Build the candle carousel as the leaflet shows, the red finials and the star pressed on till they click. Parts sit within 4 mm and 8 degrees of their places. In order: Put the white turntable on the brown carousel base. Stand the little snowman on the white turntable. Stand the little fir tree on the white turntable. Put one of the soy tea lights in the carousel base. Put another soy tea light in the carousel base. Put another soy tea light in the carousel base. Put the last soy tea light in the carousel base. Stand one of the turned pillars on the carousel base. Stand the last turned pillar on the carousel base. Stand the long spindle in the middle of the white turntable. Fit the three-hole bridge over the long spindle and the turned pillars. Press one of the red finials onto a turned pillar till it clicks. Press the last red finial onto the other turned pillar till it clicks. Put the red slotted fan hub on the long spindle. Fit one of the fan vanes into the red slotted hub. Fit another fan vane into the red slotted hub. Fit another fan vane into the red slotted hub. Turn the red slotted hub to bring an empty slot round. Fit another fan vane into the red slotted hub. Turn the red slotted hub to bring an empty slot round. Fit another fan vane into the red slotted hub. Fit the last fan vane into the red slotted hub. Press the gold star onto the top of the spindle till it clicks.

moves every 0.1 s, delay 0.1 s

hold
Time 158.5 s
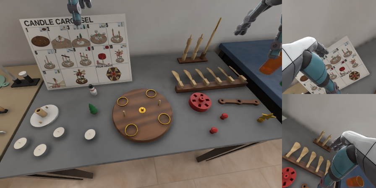C552 R587545341500600500488500599119t521487652i530630654m506630655e669533242 L453529356500600500511500401119t521514652i530370654m506370654e368541299 E493552

hold
Li501500500m501500500
Li503500500m502500500
Li503500500m503500500
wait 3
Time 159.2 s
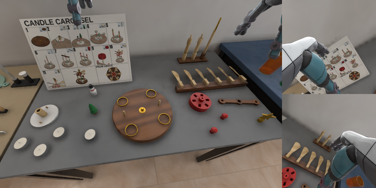C552 R587545341500600500488500599119t521487652i530630654m506630655e669533242 L453529356500600500511500401119t521514652i534371654m509370654e368541299 E493552

Li501500500
hold
R500499500 L500499500
R500495500e500495499 L500495500e501497500
R500490500e500489499 L500490499e502492499
R500486499e500484498 L500485499e501487498
R500482499e500479497 L500482499e501484498
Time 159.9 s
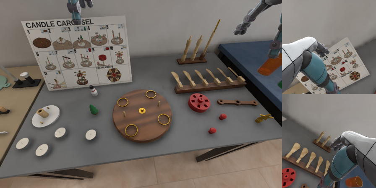C552 R587545341500600500488500599119t521487652i530630654m506630655e669534243 L453529356500600500511500401119t521514652i534371654m509370654e369542299 E493552

R500479499e500474496 L500479499e502482499
R500475500501500500500e500471496 L500476500e504481500
R500477500e500472496 L500476500e504480499
R500477500e500472496 L501477500501500500500e502479498
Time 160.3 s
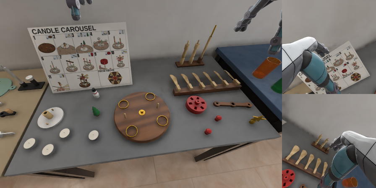C552 R587543343500600500488500599119t521487652i530630654m506630655e669530243 L453526358500600500511500401119t521514652i534371654m509370654e370542301 E493552

R500480500e500474497 L500480500e501481498
R500482500e500478497 L500482500e502484499
R500484500e500480497 L500484500e502485498
R500480501e500475496 L500480500e502481498
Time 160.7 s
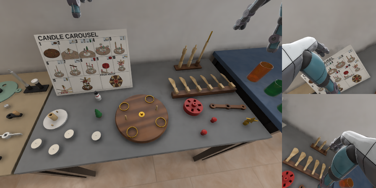C552 R586542345500600500488500599119t521487652i530630654m506630655e669527244 L453526360500600500511500401119t521514652i534371654m509370654e370541302 E493552

R500480500e500475497 L500481500e501481498
R500481499e500476496 L500481500e502483499
R500483500e500478496 L500483500e502484498
R500480501e500473496 L500479500e502481498
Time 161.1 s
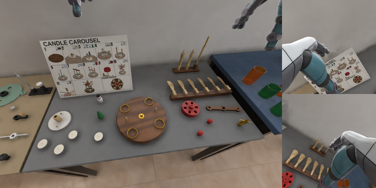C552 R586542346500600500488500599119t521487652i530630654m506630655e669524244 L453526362500600500511500401119t521514652i534371654m509370654e371542303 E493552

R500479500e500472495 L500479500e502480497
R500477499e500469494 L500477499e502479497
R500476499501500500500e500467494 L500476499e502478497
R500475500e499465493 L500476499e503478497
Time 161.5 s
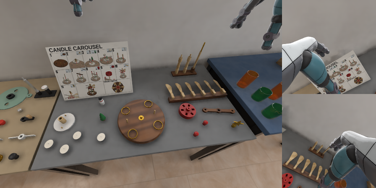C552 R586543349500600500488500599119t521487652i530630654m506630655e668520244 L452526364500600500511500401119t521514652i534371654m509370654e371542304 E493552

R500477500e499466494 L500477500e502479496
R500478500e499465493 L500477500501500500500e502478496
R500478500e499467493 L500477500e502479496
R500479499e499468493 L500479499e503481496
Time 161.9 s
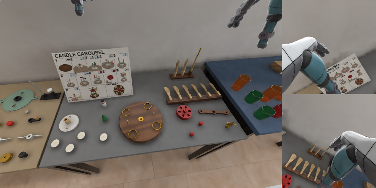C552 R586544352500600501488499599119t521487652i530630654m506630655e667516245 L452527367500600501511501401119t521514652i534371654m509370654e372543306 E493552

R500478499e499466492 L500479499e503479495
R500479500e498464492 L500479499e502478493
R500480500e498463492 L500480499e502479493
R500480500501500500500e498463491 L500480500e503479492
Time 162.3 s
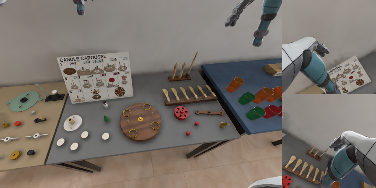C552 R585545357500600501488499599119t521487652i530630654m506630655e666512247 L451528372500600501511501401119t521514652i534371654m509370654e372546309 E493552

R500477499e497459490 L500478500e504477491
R500477499e495455490 L500477500e504476490
R500480500e495456491 L500481499e504479489
R500482500e494458492 L500483499e504481488
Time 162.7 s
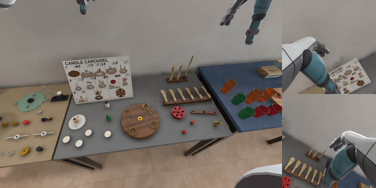C552 R584547364501600502488498599119t521487652i530630654m506630655e663505250 L450530379500600501511501401119t521514652i534371654m509370654e373548313 E493552

R500483501e493458492 L500484501e505482487
R500486501500500500500e492458493 L500488502500500500500e506483485
R500493501499500500500e492464496 L500494502e506489486
R500498502e494478498 L500499502499500500500e506497492
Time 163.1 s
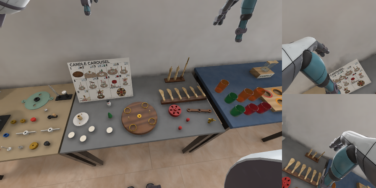C552 R583550374501600501488499599119t521486652i530630654m506630655e659497258 L449534390500600501511501401119t521514652i534371654m509370654e374550318 E493552

R500504502499500501500e497492501 L499505503e504505499
R500503502e500501501 L500505503
Re501503499
hold
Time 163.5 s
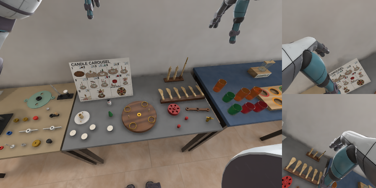C552 R582554378500600499488501599119t521487652i530630654m506630655e657492261 L449538394500600499511499401119t521514652i534371654m509370654e375553318 E493552

L500497497500500500500
Lt500499500i500504501m500502500
L500496499t500495501i500508501m500505500e498494498
L500498501t500492501i500510501m500508500e496492497
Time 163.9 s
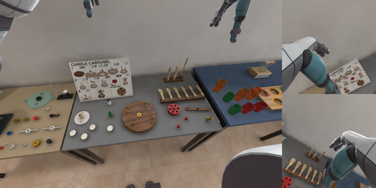C552 R582553378500600500488500599119t521486652i530630654m506630655e657492260 L449537393500600499511499401119t521513652i534373654m509371654e375552319 E493552

Lt500490501i500510500m500510500e497493498
Lt500490501i500510500m500511500
Lt500490500i500510500m500511500
Lt500489500i500511500m500511500
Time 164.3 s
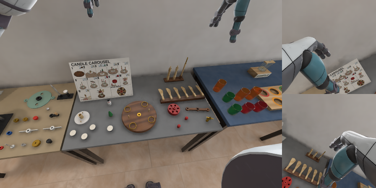C552 R582553378500600500488500599119t521487652i530630654m506630655e657492260 L449537394500600499511499401095t522501654i534387655m509384654e374550318 E493552

Lt500489500i500511500m500511500
L500499499t500490500i500511500m500511500
L500499499t500490500i500510500m500511500
L500498499t500491500i500510500m500511500
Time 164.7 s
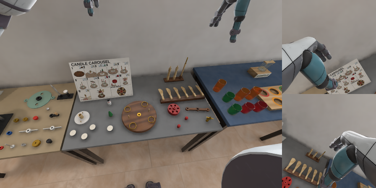C552 R582553378500600500488500599119t521486652i530630654m506630655e657492260 L449536393500600499511499401068t522488653i534401655m509398654e374550318 E493552

Lt500490500i500511500m500511500
Lt500491500i500506500m500511500
Lt500490500i500506500m500505500
Lt500491500i500504500m500505500
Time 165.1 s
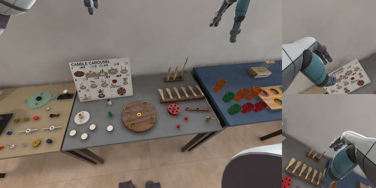C552 R582553378500600500488500599119t521486652i530630654m506630655e657492260 L449536393500600499511499401044t522476654i534412655m509411655e374550318 E493552

Lt500497499i500505499m500503499
Li500502500m500501500 B500499500
Lt500499500m500502500 B499496501
Lt500491499i499504499m500503499 B498492502
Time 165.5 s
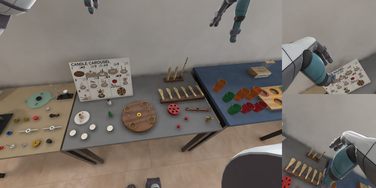C552 R582553378500600500488500599119t521486652i530630654m506630655e657492260 L449536393500600499511499401035t522471653i534416655m509414654e374550318 E493552

Lt500501500i500500499m501500500 B497489504
R503500500500500500500 Lt499500500i500499500m500500501 B497486504
R502500500 Lt500502501m500499501 B496483505
B496479506
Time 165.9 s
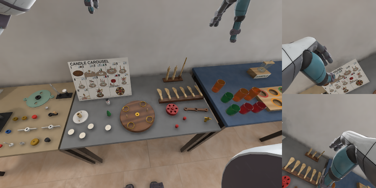C552 R583553378500600500488500599119t521486652i530630654m506630655e656492260 L449536393500600500511500401033t521469653i534417654m509415655e373550318 E493552

B495476507
B494474508
B493471508
B493469509
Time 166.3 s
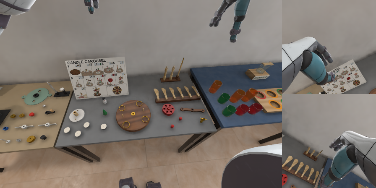C552 R582553378500600500488500599119t521487652i530630654m506630655e655492260 L449536393500600499511499401032t522468653i534416655m509415655e373550318 E493552

B493467510
B493465510
B492463511
B492462511
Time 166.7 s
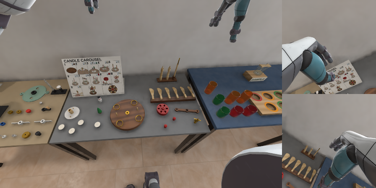C552 R582553378500600500488500599119t521486652i530630654m506630655e655492260 L449536393500600500511500401032t522468653i534416655m509415655e373550319 E493552

B491461511
B491460511
B491460512
B491460512
